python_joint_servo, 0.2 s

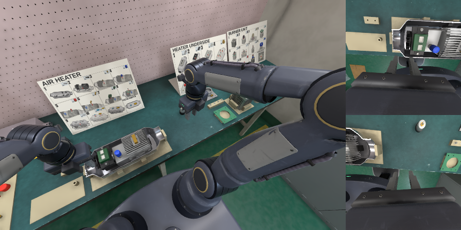R joints 12 -6 10 120 -21 67 -4, 311 -280 192, 0 0 -100, 16 -99 0, 30. L joints 15 4 36 124 -24 62 31, 315 168 164, 1 -1 -100, -4 -100 1, 30. Torso joints 517. Base. Head -29 53. Camera 36 -36 672, 52 -29 -80, -49 -87 0
right.servo_j([0.207, -0.113, 0.170, 2.087, -0.360, 1.174, -0.062])
right.gripper.move(0.030)
left.servo_j([0.267, 0.063, 0.622, 2.168, -0.412, 1.074, 0.544])
left.gripper.move(0.030)
torso.move(0.517)
base.move(0.000, 0.000, 0.000)
head.move(-0.507, 0.930)

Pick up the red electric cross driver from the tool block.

left.servo_j([0.382, -0.036, 0.516, 2.136, -0.365, 1.111, 0.219])
